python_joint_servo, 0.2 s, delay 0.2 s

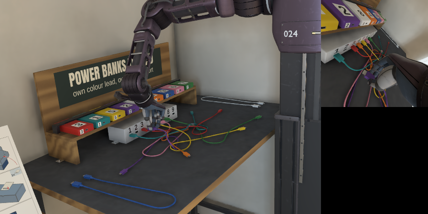R joints 75 87 -123 97 -93 78 8, 183 -474 917, 1 -1 -100, -100 -5 -1, 11, tips 13 27 104, 20 50 105, 6 51 105, -8 35 48, -18 35 43. Torso joints 809. Base. Camera 1058 238 1322, -76 -58 -29, -59 81 -9
arm.servo_j([1.301, 1.514, -2.155, 1.693, -1.615, 1.357, 0.145])
arm.gripper.move(0.011)
arm.move_thumb(0.013, 0.027, 0.104)
arm.move_index(0.020, 0.050, 0.105)
arm.move_middle(0.006, 0.051, 0.105)
arm.move_ring(-0.008, 0.035, 0.048)
arm.move_little(-0.018, 0.035, 0.043)
torso.move(0.809)
base.move(0.000, 0.000, 0.000)

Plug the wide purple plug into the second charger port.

arm.servo_j([1.204, 1.509, -2.201, 1.697, -1.581, 1.218, 0.207])
arm.gripper.move(0.000)
arm.move_thumb(0.015, 0.048, 0.096)
arm.move_index(0.018, 0.038, 0.101)
arm.move_middle(0.005, 0.041, 0.100)
arm.move_ring(-0.008, 0.035, 0.047)
